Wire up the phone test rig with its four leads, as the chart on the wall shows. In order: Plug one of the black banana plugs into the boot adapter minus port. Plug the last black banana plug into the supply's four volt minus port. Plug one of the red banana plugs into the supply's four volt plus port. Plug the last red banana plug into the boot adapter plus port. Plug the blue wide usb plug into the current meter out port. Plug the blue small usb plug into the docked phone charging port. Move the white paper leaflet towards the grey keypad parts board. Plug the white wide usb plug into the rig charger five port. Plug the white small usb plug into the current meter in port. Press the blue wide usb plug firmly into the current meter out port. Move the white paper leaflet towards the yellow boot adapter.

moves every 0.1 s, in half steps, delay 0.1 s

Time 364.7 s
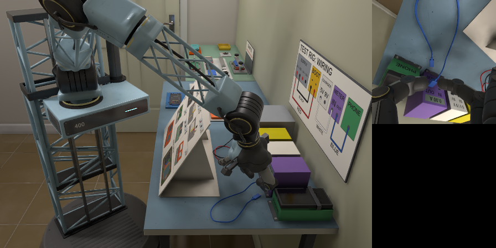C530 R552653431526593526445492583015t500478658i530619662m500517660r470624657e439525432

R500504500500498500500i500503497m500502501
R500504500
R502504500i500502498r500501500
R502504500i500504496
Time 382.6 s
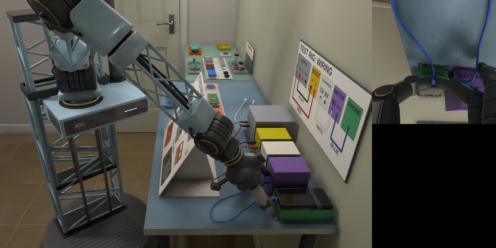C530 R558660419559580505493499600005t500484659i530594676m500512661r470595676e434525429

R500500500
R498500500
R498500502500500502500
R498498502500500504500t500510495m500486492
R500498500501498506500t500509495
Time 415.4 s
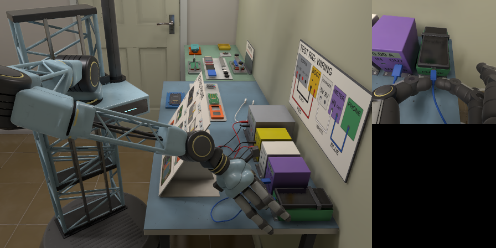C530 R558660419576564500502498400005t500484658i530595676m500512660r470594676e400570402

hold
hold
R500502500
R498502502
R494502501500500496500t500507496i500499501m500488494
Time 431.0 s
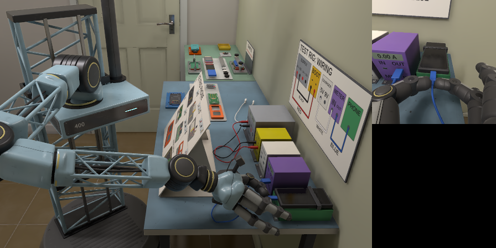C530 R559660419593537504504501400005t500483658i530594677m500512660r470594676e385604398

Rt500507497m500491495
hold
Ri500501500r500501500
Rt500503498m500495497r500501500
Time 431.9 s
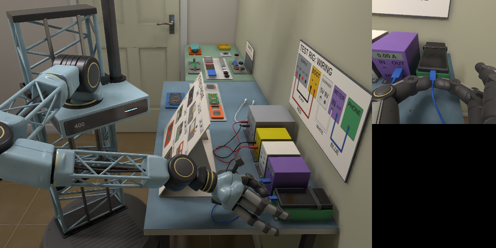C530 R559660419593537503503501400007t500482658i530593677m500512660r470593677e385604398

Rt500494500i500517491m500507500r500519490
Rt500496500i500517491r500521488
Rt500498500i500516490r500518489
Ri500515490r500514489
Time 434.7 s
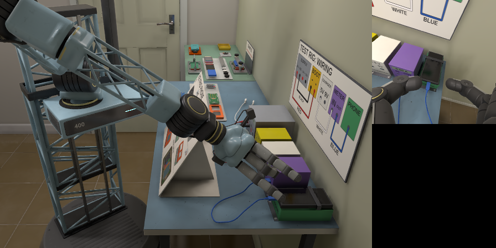C530 R556630419581559504517483403044t500466658i530625657m500532660r470624657e403529421

R502462500488494513500e556408589
R500460500488492515500e553416591
R498454500488490517500e554422599
R500450502488488519500e552430601
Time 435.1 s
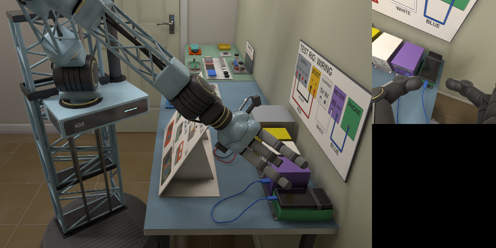C530 R556623419575566503525477406044t500466658i530625657m500532660r470624657e414510439

R500448502488488519500e547442594
R500436502485484524500e547446596
R499422506480478530500e543450596
R494420517478474536500e537458591
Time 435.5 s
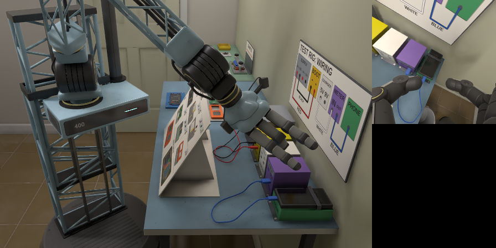C530 R556611419564577504538473411044t500465658i530625657m500532660r470624657e423497458

R484430528479472538500e533468579
R476450545481470538500
R470466561483470538500
R465484576485468539500
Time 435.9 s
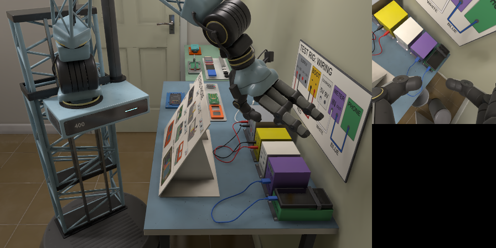C530 R552599426543590503561474425044t500465658i530625657m500533660r470624657e429490474

R459494586487468539500
R456502593489466539500
R454502595493464539500
R454504595495464540500
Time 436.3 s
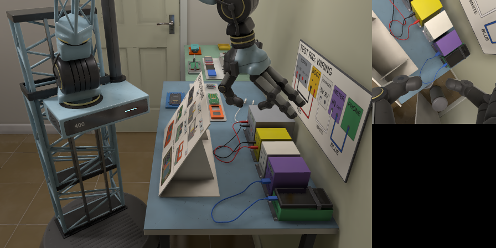C530 R543597443518598501581486443044t500465658i530625657m500533660r470624657e431487485

R456504593497464538500
R456504595501464538500
R456504595503464539500
R456506593505466541500
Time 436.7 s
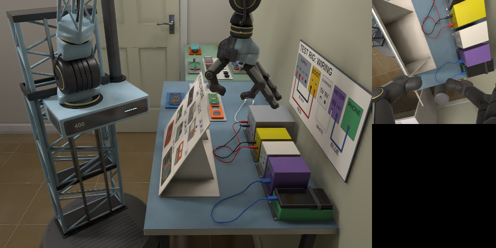C530 R535597459496600501592504461044t500465658i530625657m500533660r470624657e434486490

R456504595507466539500
R456504595509466539500
R457504591512468538500
R467512571512474534500
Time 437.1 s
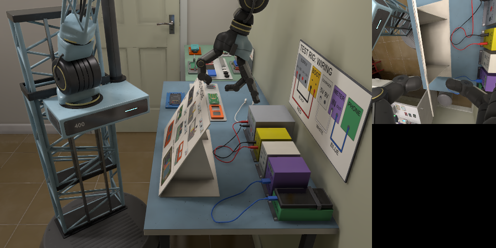C530 R524597480467594500594533487044t500465658i530625657m500533660r470624657e440487492

R481522544511480526500
R492520519508488515500
R497512508
hold
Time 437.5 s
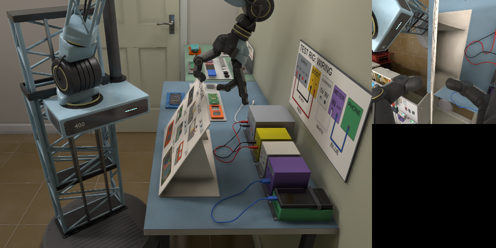C530 R521600488453589500589547500044t500465658i530625657m500533660r470624657e447490490

hold
hold
hold
Re504494500
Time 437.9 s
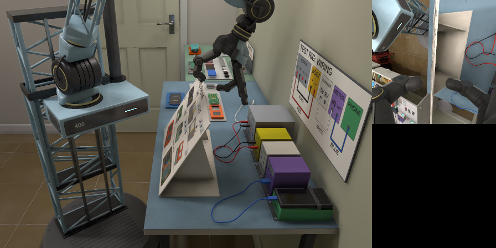C530 R520600488453588500588547500044t500465658i530625657m500533660r470624657e447490490

R500502500e506488499
Re511482495
Re511478491
Re513472490
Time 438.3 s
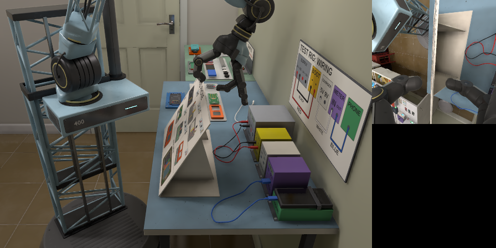C530 R520600488453588500588547500044t500465658i530625657m500533660r470624657e448488489

Re515470490
Re518468488
Re518468488
Re515470490
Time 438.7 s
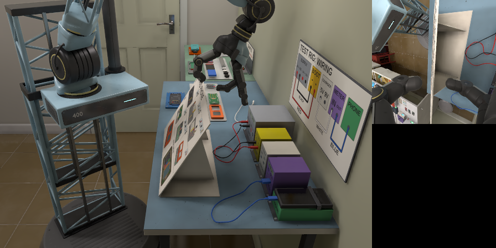C530 R520600488453588500588547500044t500465658i530625657m500533660r470624657e451483487

R498500500e513474492
Re511478491
R500498498e509482493
R500496500e506488497
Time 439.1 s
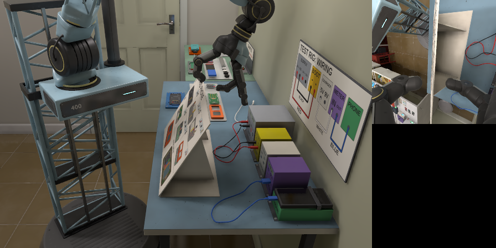C530 R520600488453588500588547500044t500465658i530625657m500533660r470624657e454477485

R500498500
hold
hold
hold
hold
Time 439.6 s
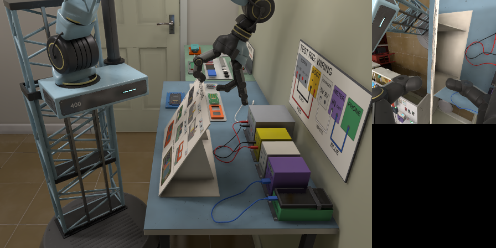C530 R520600488453588500588547500044t500465658i530625657m500533660r470624657e455476484

R490516501t500505500m500497500
R480534500t500506500m500493500
R472546499500498500500t500506500m500490500
R474546499t500506500m500495500
R478540499t500507500m500494500
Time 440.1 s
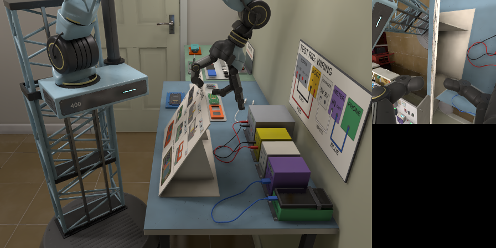C530 R517606488453588500588547500034t500470658i530625657m500527660r470624657e456476484

R482532500t500509500m500495500
R486524498500500500500t500509500m500495500
R486520500t500508500m500495500
R492512501t500502500m500495500
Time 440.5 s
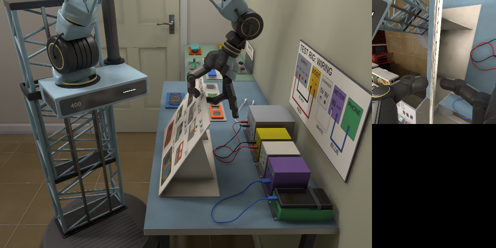C530 R513613488453588500588547501019t500478658i530625657m500521660r470624657e457477483

Rt500502500m500495500
R500500500t500499499m500498499
Rt500504497i500496503m500493496r500495504
Rt500502499i500500499m500497500r500501500
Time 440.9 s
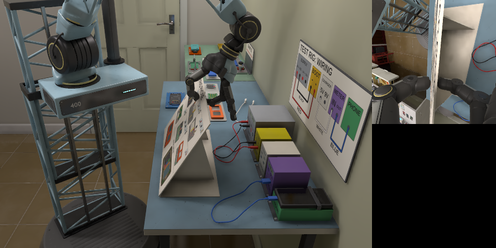C530 R512615488453588500588547501011t500482658i530625657m500515660r470624657e457478482

Rt500504500i500501499m500496501r500501499
Rt500503501m500498502
Rt500504501m500496501
Rt500504500m500501500
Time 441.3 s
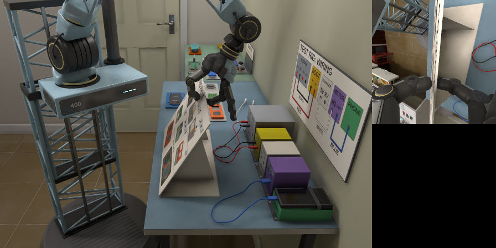C530 R512615488453588500588547501004t500485657i530625657m500512660r470624657e457478482

Rt500504500
Rt500503498i500498502m500493496r500498502
Rt500508495i500493506m500483491r500494505
Rt500512491i500493506m500476485r500493506
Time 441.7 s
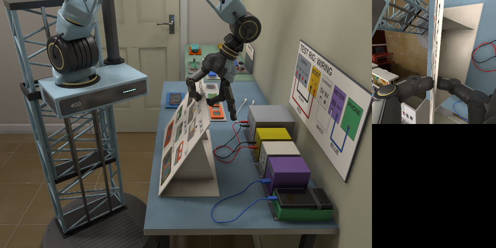C530 R512614488453588500588547501000t500488658i530625657m500511660r470624657e457478482

Rt500512491i500492506r500492506
Rt500513491i500492506m500478486r500492506
R500490500i500492506r500492506
R498476502i500492505r500492505
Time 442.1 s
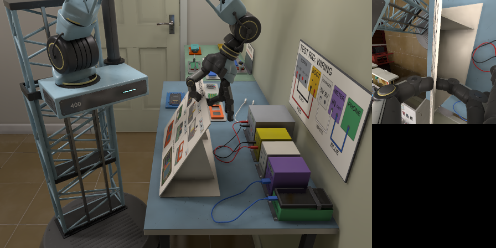C530 R512615488453588500588547501000t500489657i530616664m500509659r470615664e457478482

R487470510i500492505r500492505
R469476524i500492505r500492505
R453486537i500492505r500492505
R446492546500502502500i500492505r500492505
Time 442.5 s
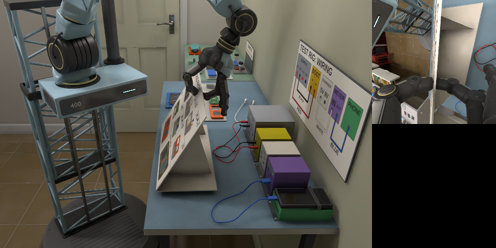C530 R510610490453588500588547501000t500489657i530606670m500509659r470606670e453474485

R443498552i500493503r500493504
R445500556
R454500563500502500500
R464498568i500497501r500499500
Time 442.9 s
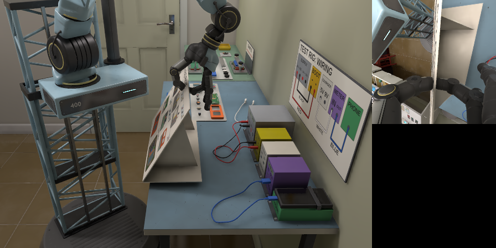C530 R498610502453588500588547500000t500489657i530597675m500509659r470597676e447470492

R477498572
R487498575
R493498578502502502500r500498501
R493500578e513500512
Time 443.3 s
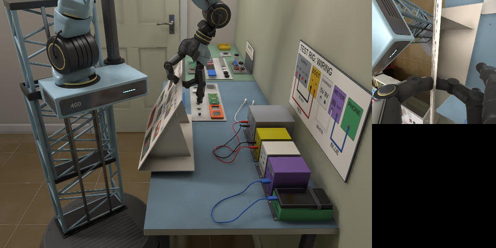C530 R493609516453588500588547499000t500489657i530595676m500509659r470597676e444467498

R493500576e513502510
R493500576
R494504564
R497512544
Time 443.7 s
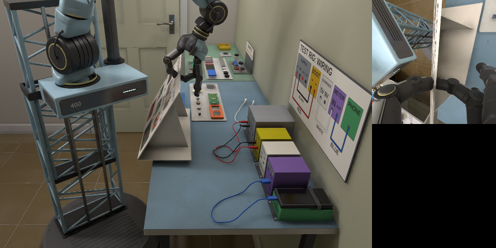C530 R492610532453588500588547499000t500489657i530594676m500509659r470595677e447468501

R500520520
R499524506
R500520502
hold
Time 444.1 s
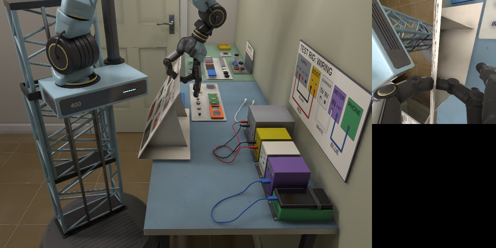C530 R492614536452588501588548499000t500489657i530594676m500509659r470595677e451469502

hold
hold
Rt500507496m500488494
Rt500499500m500499500
Rm500501500
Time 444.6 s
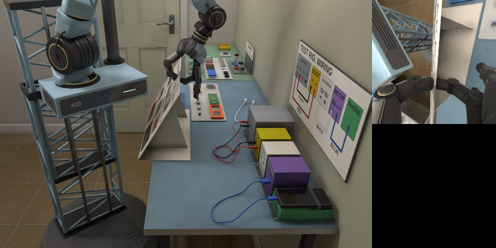C530 R492615536453588501588547499000t500489657i530594676m500509659r470595677e452470501

hold
Rt500500499
Rt500499499m500500499
Rt500495500i500502499m500505500r500502499
Rt500490500i500514492m500510500r500516491
Rt500487501i500520489m500514500r500521488
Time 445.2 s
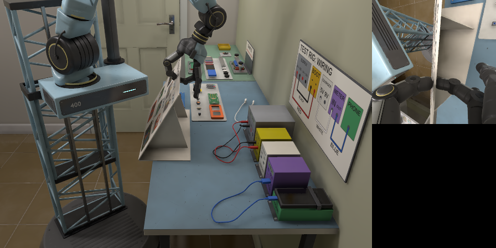C530 R492614536453588501588547499003t500486657i530595676m500511659r470595677e452470501

Rt500491500i500518490m500510500r500520487
Rt500495500i500513491m500505500r500515489
Ri500512491r500510492
Rr500507494
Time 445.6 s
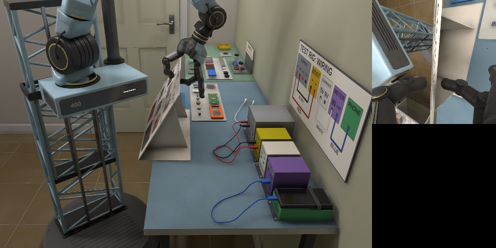C530 R492614536453588501588547499026t500475657i530615665m500524660r470617663e452470501

Rr500504496
Ri500502498
R500498498
hold
